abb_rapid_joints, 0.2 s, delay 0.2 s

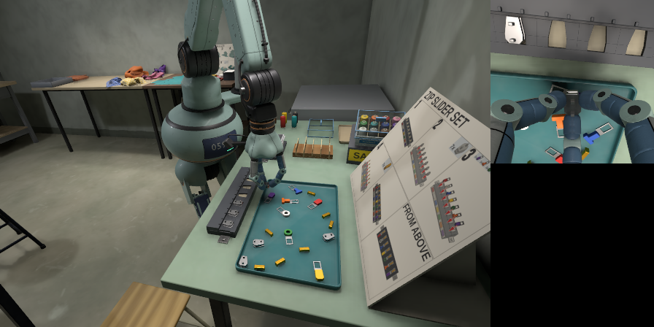R joints 7 31 118 3 23 -115, 410 -54 54, 1 1 -100, -26 96 0, 15, tips 0 -15 147, 13 8 147, -14 8 146. Torso joints 288. Base. Camera 878 -403 433, -75 46 -48, 56 82 -8
MoveAbsJ [7.3,31.1,118.4,3.2,23.3,-115.4], vmax, fine, tool0;
g_MoveTo 15.0;
Set_thumb [0.0,-15.1,146.5];
Set_index [13.4,7.9,146.8];
Set_middle [-13.8,7.8,146.4];
Set_torso [288.4];
Set_base [0.0,0.0,0.0];

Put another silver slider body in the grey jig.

MoveAbsJ [14.7,31.2,121.9,5.6,20.3,-119.4], vmax, fine, tool0;
g_MoveTo 0.0;
Set_thumb [0.0,-11.2,145.0];
Set_index [9.3,4.8,144.7];
Set_middle [-10.5,6.0,145.0];
Set_base [-0.1,0.2,0.0];
